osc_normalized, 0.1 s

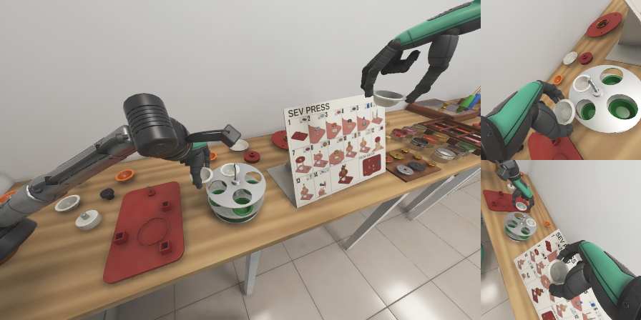R 485 -303 335, 1 0 -100, 58 82 1, 53, tips 15 12 124, 24 79 126, 6 80 125, -10 40 62, -22 40 56. L 446 100 144, 2 0 -100, -100 1 -2, 54, tips 15 -11 125, 23 -80 126, 6 -80 125, -10 -40 62, -21 -40 56. Base. Head 0 32. Camera 148 0 437, 77 0 -64, 0 -100 0

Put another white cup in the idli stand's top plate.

[0.000, 0.000, 0.000, 0.000, 0.000, 0.000, 0.20, 0.000, 0.000, 0.000, 0.000, 0.000, 0.000, 0.000, 0.000, 0.000, 0.000, 0.000, 0.000, 0.000, 0.000, 0.000, -0.009, -0.060, -0.013, 0.004, 0.001, -0.034, -0.06, 0.000, 0.000, 0.000, 0.000, 0.000, 0.000, 0.000, 0.000, 0.000, 0.000, 0.000, 0.000, 0.000, 0.000, 0.000, 0.000, 0.000, 0.000, 0.000, 0.000]
